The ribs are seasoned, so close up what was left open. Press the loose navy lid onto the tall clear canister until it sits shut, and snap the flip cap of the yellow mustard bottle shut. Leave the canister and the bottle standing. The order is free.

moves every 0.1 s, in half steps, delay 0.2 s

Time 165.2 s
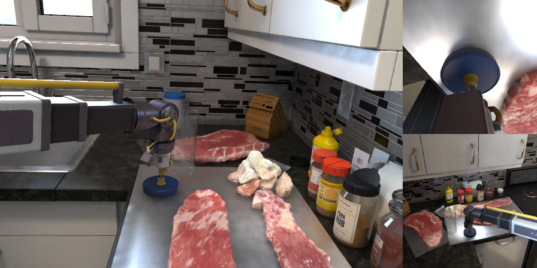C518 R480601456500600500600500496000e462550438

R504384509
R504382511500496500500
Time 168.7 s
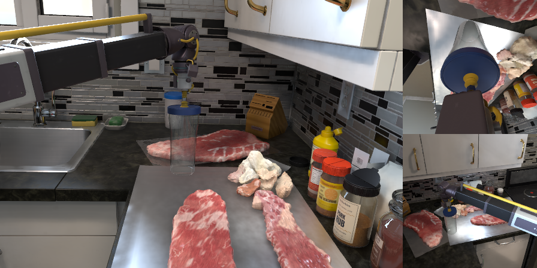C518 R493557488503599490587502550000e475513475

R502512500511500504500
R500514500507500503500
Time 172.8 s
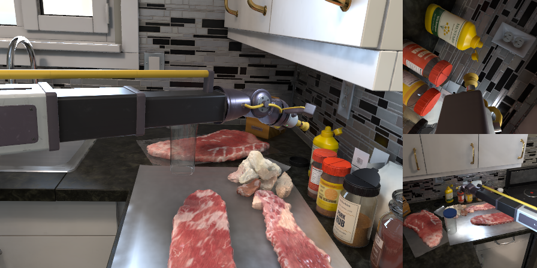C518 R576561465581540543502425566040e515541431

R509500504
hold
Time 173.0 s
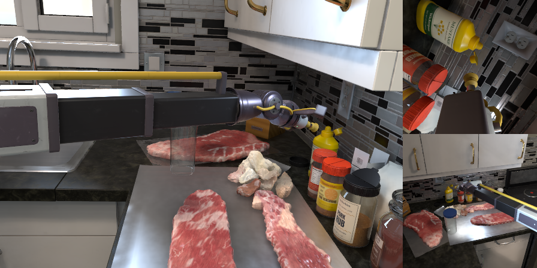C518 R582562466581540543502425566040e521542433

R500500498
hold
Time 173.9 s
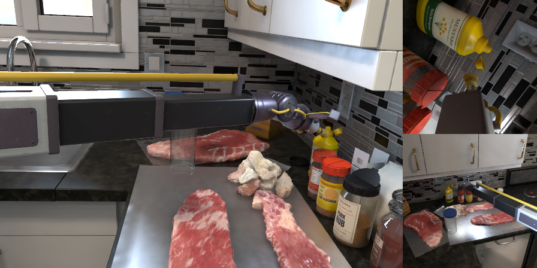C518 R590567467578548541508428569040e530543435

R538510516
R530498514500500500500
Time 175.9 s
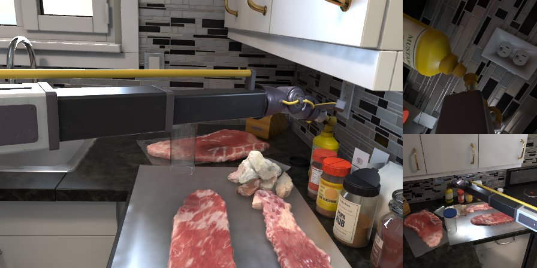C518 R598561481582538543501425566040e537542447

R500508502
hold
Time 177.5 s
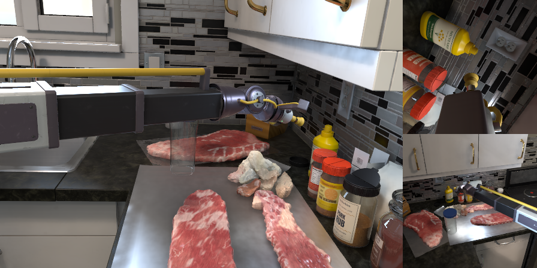C518 R571560469582538543500424565040e511540435

hold
hold
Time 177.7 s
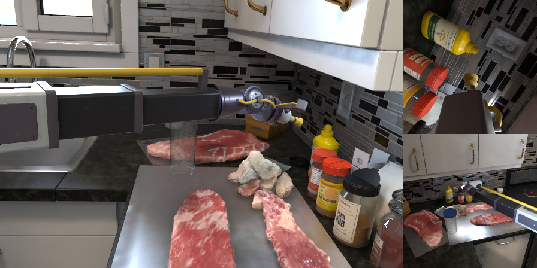C518 R571559468582538543500424566040e510540434

hold
hold
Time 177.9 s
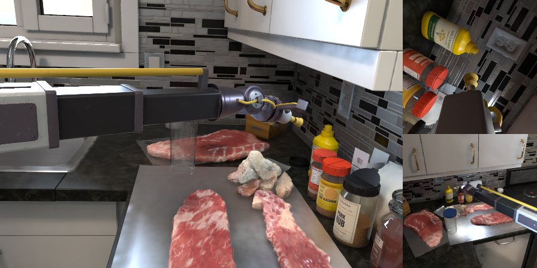C518 R571559468582538543500424566040e510540434

hold
hold
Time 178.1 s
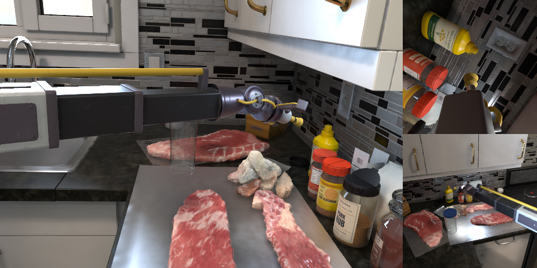C518 R571559468582538543500424566040e510540434

hold
hold
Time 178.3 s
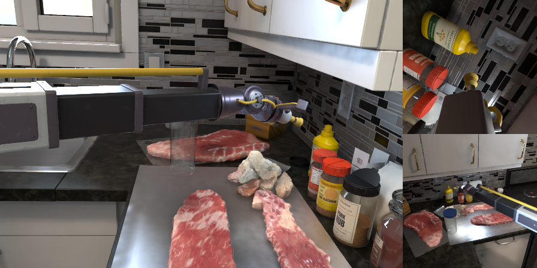C518 R571559468582538543500424566040e510540434

done
